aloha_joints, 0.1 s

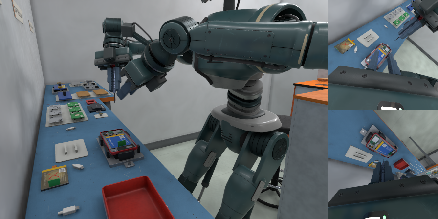R joints 85 37 -74 113 -92 74 20, 440 -30 172, 18 46 -87, -83 55 12, 9. L joints 79 65 -76 122 -79 44 -5, 442 109 184, 31 -74 -60, -87 -48 14, 26. Torso joints 376. Base. Camera 592 629 290, -42 -86 -28, -90 44 -2
[1.381, 1.131, -1.322, 2.132, -1.385, 0.772, -0.088, 0.23, 1.475, 0.652, -1.284, 1.965, -1.605, 1.297, 0.354, 0.08, 0.376, 0.000, 0.000, 0.000]

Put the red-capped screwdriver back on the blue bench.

[1.300, 1.018, -1.237, 2.009, -1.122, 0.795, -0.493, 0.23, 1.374, 0.788, -1.159, 2.006, -1.466, 1.148, -0.060, 0.00, 0.376, 0.000, 0.000, 0.000]
